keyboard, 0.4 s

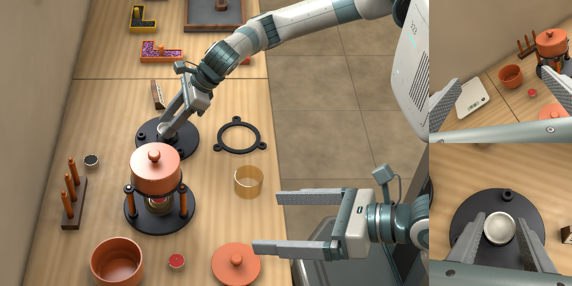R -122 1065 1049, -57 82 -8, -14 0 99, 49. L 105 794 554, -89 37 27, 37 24 90, 128. Base. Camera 1122, 1 73 68, 100 -1 0

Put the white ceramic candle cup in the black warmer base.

R> f20 w1 x4
